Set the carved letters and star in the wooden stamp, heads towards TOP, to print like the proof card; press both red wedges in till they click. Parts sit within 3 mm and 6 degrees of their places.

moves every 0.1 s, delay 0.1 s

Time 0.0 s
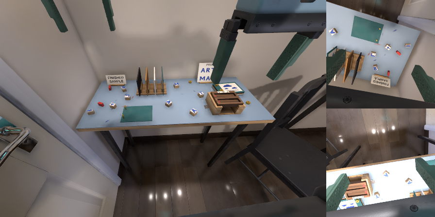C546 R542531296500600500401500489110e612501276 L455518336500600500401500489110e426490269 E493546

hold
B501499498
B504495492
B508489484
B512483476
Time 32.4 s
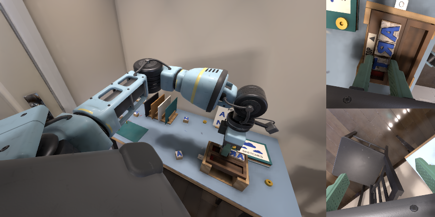C535 R583536219500600499446500584110e595506147 L560595312500600501450501414026e490534345 E557535

L503501498
hold
L501501499499500500510
L501501500499500500507
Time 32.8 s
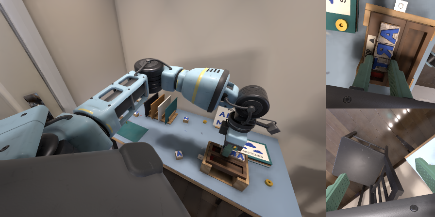C535 R583536219500600499446500584110e594506147 L561595312500600501450501414029e491534345 E557535

L501498500
L500492500
L499486501500500500508
L492484505500498500500
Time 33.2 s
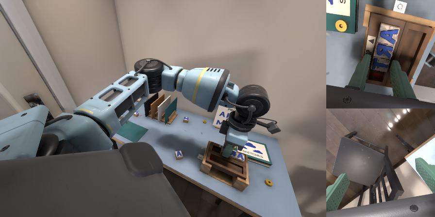C535 R583536219500600499446500584110e594506147 L561594311500600500450500414033e490533345 E557535

L484485509500495500500
L478491512500494500500e478493507
L475496514500493500500
L467500519500491500500
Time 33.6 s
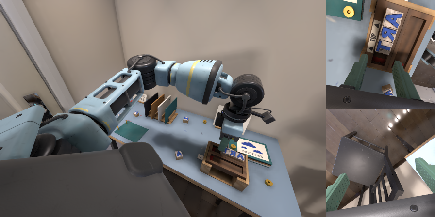C535 R583536219500600499446500584110e594506147 L554588316500600500456500410041e481531348 E557535

L461500523500490500500
L457501525500489501500
L456500525500489501500
L455500525500489500500
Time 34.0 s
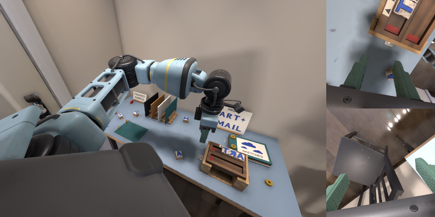C535 R583536219500600499446500584110e594506147 L539588324500600500468500405041e466533352 E557535

L455500525500489500500
L456500525500489500500e450509496
L456500525500489501500e452509493
L456501525500488501500
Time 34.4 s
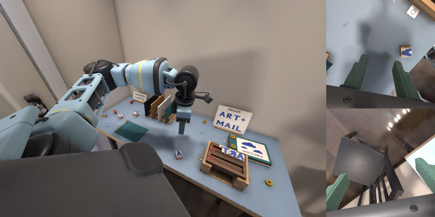C535 R583536219500600499446500584110e594506147 L517588337500600500487500401041e438538351 E557535

L456501526500488500500
L456500526500489500500
L456500525500489501500
L456502525500488501500
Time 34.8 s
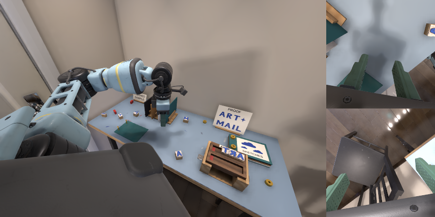C535 R583536219500600499446500584110e594506147 L498588348500600500504500400041e419545345 E557535

L456504525500489500500
L456506525500489500500e469517478
L456507526500488501500e474518480
L457508525500488501500e476514480
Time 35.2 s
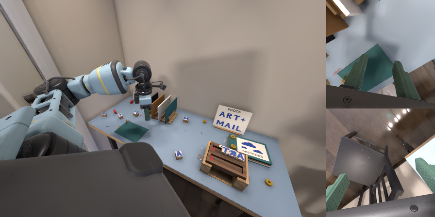C535 R583536219500600499446500584110e594506147 L479590360500600500521500402041e405552336 E557535

L457509525500489500500e478509480
L457509525501489500500e481509481
L456509525501489501500e484506483
L457508525500489500500e486500485
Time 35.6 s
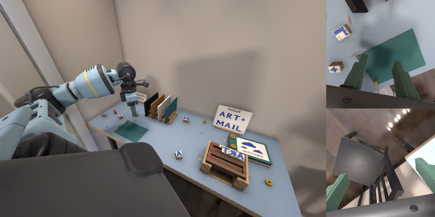C535 R583536219500600499446500584110e594505147 L460594371500600500538500408041e396556327 E557535

L457508525500489500500
L461508523500490500500
L468509519501491500500
L480511512501494501500
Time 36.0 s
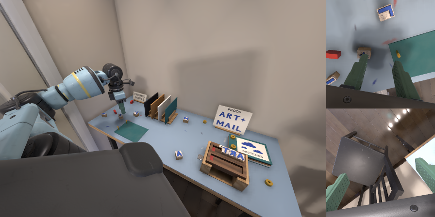C535 R583536219500600499446500584110e594506147 L444597380501600499551499414041e393556323 E557535

L491512505500496501500
L498508501
hold
L500500500
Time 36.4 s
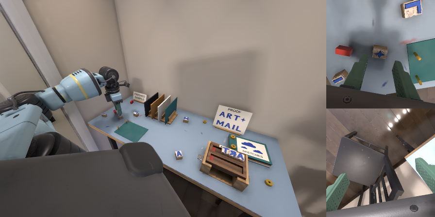C535 R583536219500600499446500584110e594506147 L438601383500600500557500417041e392556322 E557535

L500500500
L500501500
L500505501501498500500e500505499
L500509502501495500500
L500512501500496500500
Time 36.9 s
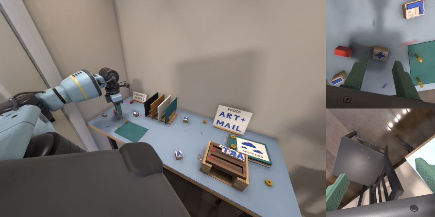C535 R583536219500600499446500584110e594506147 L438603384500600501559501419041e391557322 E557535

L500513501500498500500
L500511500
L500509500500500500494
L500506500
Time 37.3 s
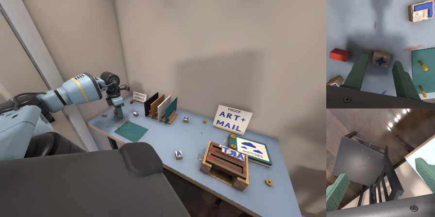C535 R583536219500600499446500584110e594506147 L438608384500600501561501421041e391557322 E557535

hold
L500501500
hold
L500500500500500500487
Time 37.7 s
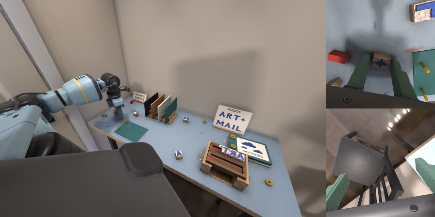C535 R583536219500600499446500584110e594506147 L438609384500600501561501420035e391557322 E557535

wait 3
L500500500500500500495
hold
hold
L500494500
L502487499500502500500
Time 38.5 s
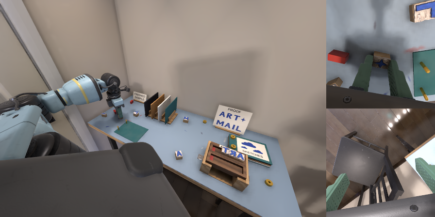C535 R583536219500600499446500584110e594506147 L438609384500600501561501420026e391557322 E557535

L508481495500505500500e501501501
L516479491500507500500
L522482487500508500500
L526487484500508500500
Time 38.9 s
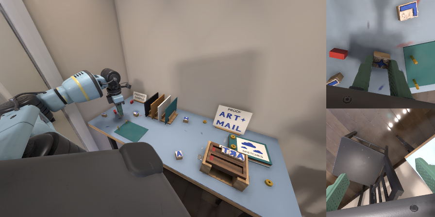C535 R583536219500600499446500584110e594506147 L442602382500600501555501417026e392557322 E557535

L534488481500510500500e507497509
L540486477499512500500e512497514
L543485475499512500500e514495516
L544485474500512500500e517493518
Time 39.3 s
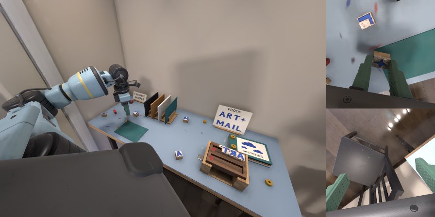C535 R583536219500600499446500584110e594505147 L458595372500600501540501408026e397554328 E557535

L544485474500513500500e520491520
L544485475500513500500e523490521
L544487475499513500500e527489522
L545489474499513500500
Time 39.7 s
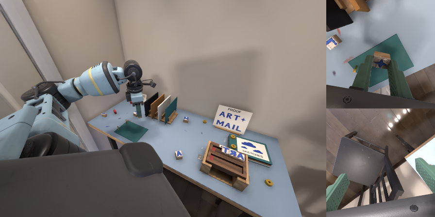C535 R583536219500600499446500584110e594505147 L477588361499600501522501402026e407550337 E557535

L545493474500512499500
L546497474500512499500
L546499474500513500500
L546500473500513500500
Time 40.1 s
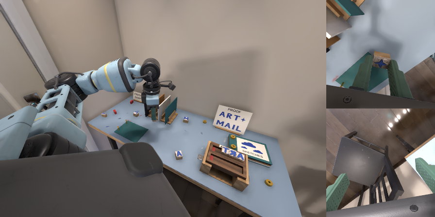C535 R583536219500600499446500584110e594506147 L495586351500600501506501400026e418545344 E557535

L546501473500513500500
L546500474499513499500e547484511
L545500474499512499500e547486509
L546499474500512499500e550489506
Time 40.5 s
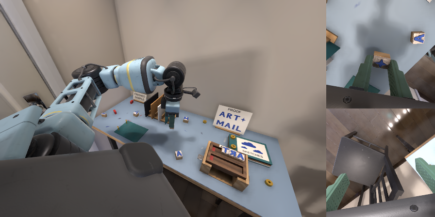C535 R583535219500600499446500584110e594505147 L517586337500600501483500401026e444537352 E557535

L546501473500513500500e552490503
L546501474500513500500e553491499
L546500474500513500500e553491495
L543500475500512500500
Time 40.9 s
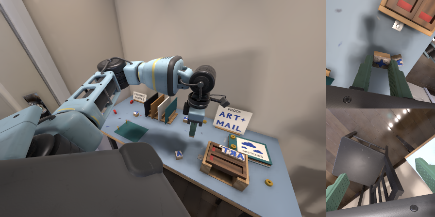C535 R583536219500600499446501584110e594506147 L537586325500600500465500406026e467534352 E557535

L537500478500510499500
L530500483500508499500
L522503488500506499500
L515504492500504500500
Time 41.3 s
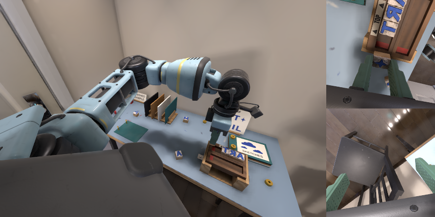C535 R583535219500600499446500584110e594505147 L552587316500600501452500412026e482533348 E557535

L507503496500502500500
hold
hold
hold
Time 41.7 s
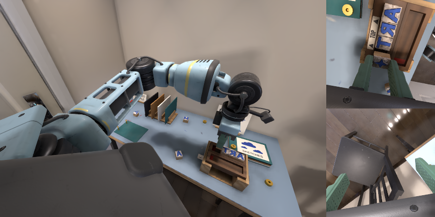C535 R583536219500600499446500584110e594505147 L555588315500600501449500414026e484533347 E557535

L500504500
L500508500
L500510500
L500510500
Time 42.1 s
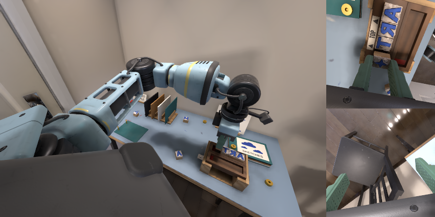C535 R583536219500600499446500584110e594505147 L555589315500600501449500414026e484534347 E557535

L500510500
L500509501
L499508500
L499507500
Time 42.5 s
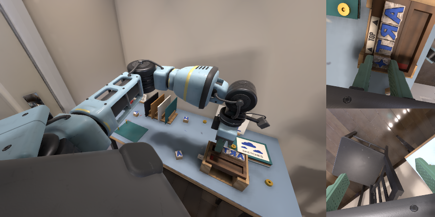C535 R583536219500600499446500584110e594505147 L555594315500600501449500414026e484536348 E557535

L500505500
L501504500
hold
hold
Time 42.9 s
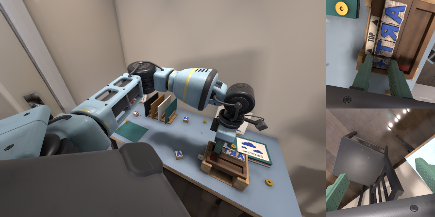C535 R583536219500600499446500584110e595506147 L555595315500600501449500414026e485537348 E557535

L502502499
L504500498
hold
L502500499500500500510
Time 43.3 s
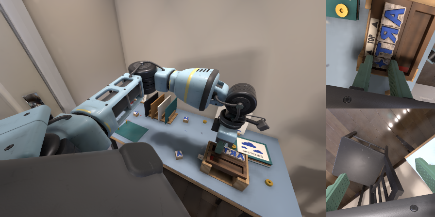C535 R583536219500600499446500584110e594505147 L555595314500600501449500414026e485537348 E557535

L500500500500500500507
hold
hold
L500498500
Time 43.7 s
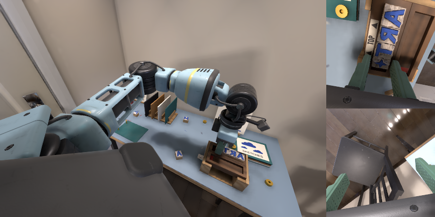C535 R583535219500600499446500584110e594505147 L556595314500600501449500414033e485537347 E557535

L500493500
L500487501500500500508
L498484508500499500500e493491501
L495485516e488492503
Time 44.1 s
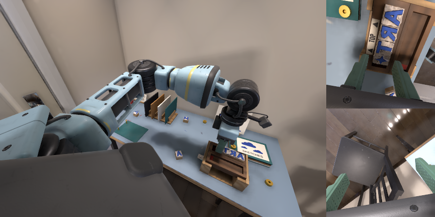C535 R583536219500600499446500584110e594505147 L555591315500600501450500414041e485535347 E557535

L491490528500498500500e483497505
L487497537500497500500e477501507
L485500544500497500500
L485500546500497500500
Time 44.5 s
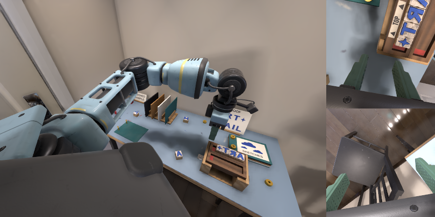C535 R583536219500600499446500584110e594506147 L551588331500600500453500412041e475534350 E557535

L485501547500496500500
L485502546500496500500
L484506546500497500500
L485510546500497500500
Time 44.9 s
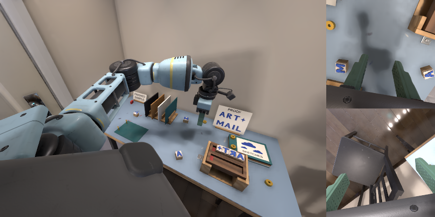C535 R583536219500600499446500584110e594506147 L545589349500600500457500410041e468537352 E557535

L486514545501497500500e488504503
L486517543501497500500
L487517539500497500500
L489516533500497500500
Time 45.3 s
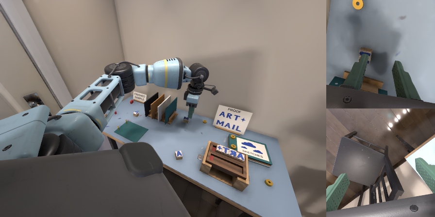C535 R583536219500600499446500584110e594506147 L539595368500600500461500408041e462539353 E557535

L494515521
L497514509501499500500
L499508502
hold
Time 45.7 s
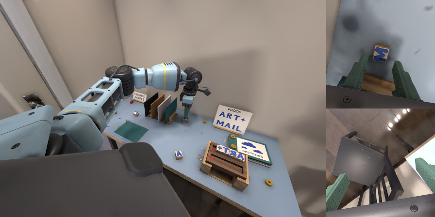C535 R583536219500600499446500584110e594506147 L536601375500600501464501407041e461542353 E557535

L501500500
hold
L500501500
L500505499
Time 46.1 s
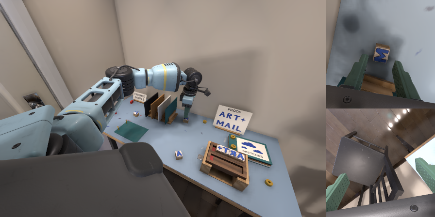C535 R583536219500600499446500584110e594506147 L536601376500600501464501407041e462542353 E557535

L501510499
L501512499
L501512500
L501511500
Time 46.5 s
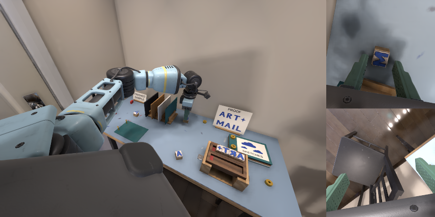C535 R583536219500600499446500584110e594506147 L537606375500600501464501407041e462544353 E557535

L500510500500500500494
L500506500
L500503500
hold
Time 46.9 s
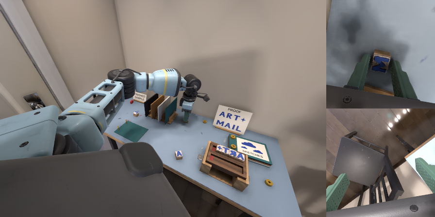C535 R583536219500600499446500584110e594506147 L537609375500600501464501407035e462545353 E557535

hold
L500500500500500500487
hold
hold
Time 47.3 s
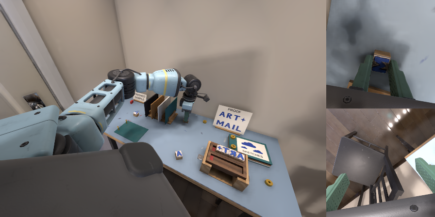C535 R583536219500600499446500584110e594506147 L537609375500600501464501407026e462545353 E557535

hold
L500500500500500500495
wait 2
L500493500
L501485498
L504477489500501500500
L508473478500502501500e502488499
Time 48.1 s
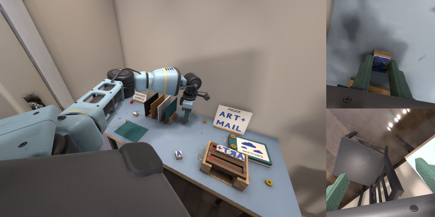C535 R583536219500600499446500584110e594506147 L537605374500600501464501407026e462543353 E557535

L512474467500502501500e507486499
L515476459499502500500e508488498
L515477456499503500500e510491499
L516478457500503500500e513490497
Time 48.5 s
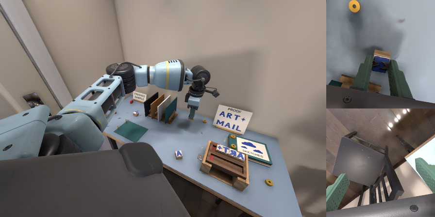C535 R583536219500600499446500584110e594505147 L542594359500600501460500408026e465538352 E557535

L516483456500503500500e516491497
L517485455500503500500e520489495
L517492453
L517497452499502500500
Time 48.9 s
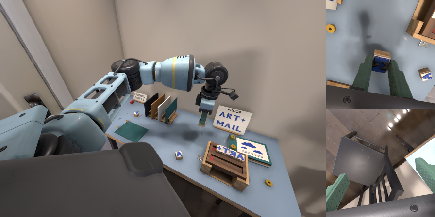C535 R583536219500600499446500584110e594506147 L548587342500600501457501410026e471535351 E557535

L518498453499503500500
L517501453499503500500
L517501453500503500500
L517501453500503500500e530493487
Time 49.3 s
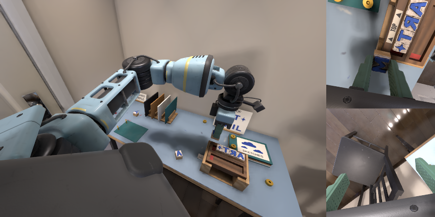C535 R582535218500600499446500584110e594505147 L556586321499600500454500411026e483532348 E557535

L517501454
L516501458500502499500
L511504469
L506504482499501500500
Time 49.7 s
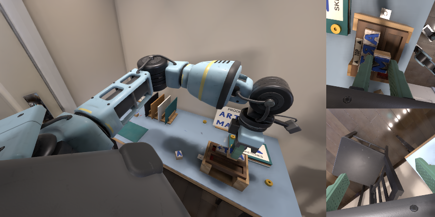C535 R583536219500600499446500584110e594506147 L563587302500600501450500413026e496531342 E557535

L503503493
hold
L500500500
hold
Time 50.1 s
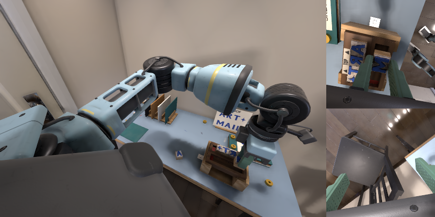C535 R583536219500600499446500584110e594506147 L564588297500600500450500414026e500531340 E557535

L500501500
L500504501
L500508500501500500500
L499510500
L500511500
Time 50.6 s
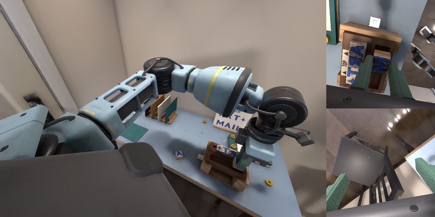C535 R583536219500600499446500584110e594505147 L564591297500600501450501414026e500533340 E557535

L500509500
L500508500
L500508500
L500507500
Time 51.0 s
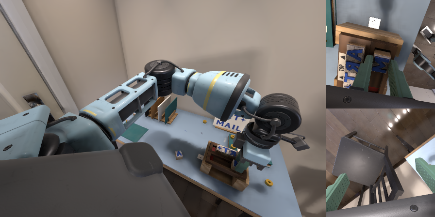C535 R583536219500600499446500584110e594505147 L564594297500600501450501414026e500534340 E557535

L500505500
L500505500
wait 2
L502503499
L504500498
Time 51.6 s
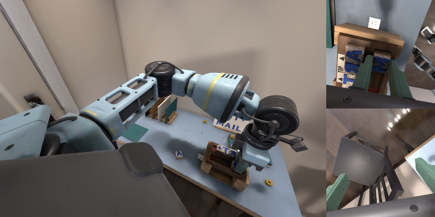C535 R583536219500600499446500584110e595506147 L565595297500600501450501414026e500535340 E557535

L504500498
L502500499500500500510
L500500500500500500507
L500499500
